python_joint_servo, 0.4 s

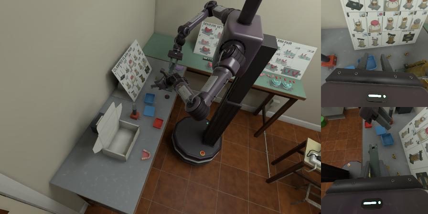R joints 74 58 -103 114 -33 10 -129, 401 -53 184, 1 71 -71, 100 -1 0, 28. L joints 35 62 -83 122 11 -49 -112, 477 145 157, 75 -18 -64, -23 -97 0, 37. Torso joints 848. Base. Camera 233 1018 1039, 12 -61 -78, -95 -30 8
right.servo_j([1.285, 1.011, -1.790, 1.987, -0.577, 0.171, -2.248])
right.gripper.move(0.028)
left.servo_j([0.614, 1.079, -1.449, 2.127, 0.199, -0.847, -1.948])
left.gripper.move(0.037)
torso.move(0.848)
base.move(0.000, 0.000, 0.000)

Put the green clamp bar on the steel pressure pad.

right.servo_j([1.298, 0.998, -1.837, 1.970, -0.540, 0.174, -2.257])
right.gripper.move(0.000)
left.servo_j([0.614, 1.081, -1.448, 2.129, 0.197, -0.849, -1.947])
torso.move(0.847)
